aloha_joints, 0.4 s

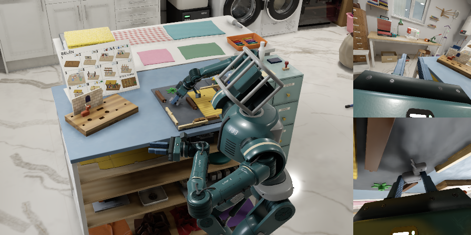R joints 61 135 -78 127 -99 41 -144, 250 -576 39, 47 -28 -84, 52 85 1, 47. L joints 83 28 -91 137 -8 -94 -92, 454 13 176, 97 -26 0, -26 -97 -1, 30. Torso joints 311. Base. Camera 602 1364 1225, -15 -82 -55, -98 18 0
[1.453, 0.490, -1.597, 2.387, -0.137, -1.637, -1.604, 0.28, 1.064, 2.356, -1.361, 2.224, -1.720, 0.721, -2.518, 0.43, 0.311, 0.000, 0.000, 0.000]

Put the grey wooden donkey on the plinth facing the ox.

[1.451, 0.490, -1.600, 2.386, -0.141, -1.636, -1.602, 0.28, 1.081, 2.402, -1.190, 2.201, -1.531, 0.863, -2.629, 0.34, 0.312, 0.000, 0.000, 0.000]
